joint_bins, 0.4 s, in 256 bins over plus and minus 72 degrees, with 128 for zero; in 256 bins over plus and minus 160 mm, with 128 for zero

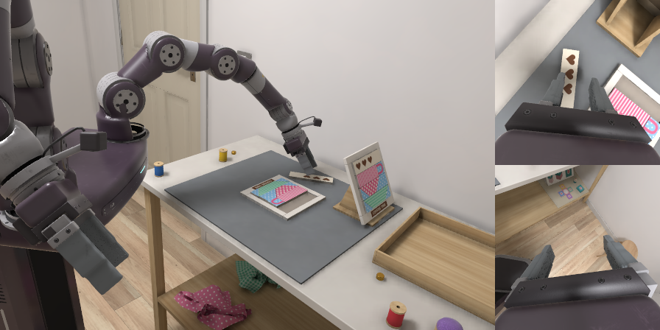R joints 66 -11 6 147 77 35 21, 286 -382 1096, 67 -12 -73, 31 -85 42, 94. L joints 35 48 41 44 -131 -31 -85, 585 455 858, 53 -10 -84, -17 -99 1, 47. Torso joints 715. Base. Camera 486 -745 1432, -9 90 -44, 99 12 5

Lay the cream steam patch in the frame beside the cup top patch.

128 128 128 128 128 128 128 255 129 136 121 124 124 127 135 126 128 128 128 128
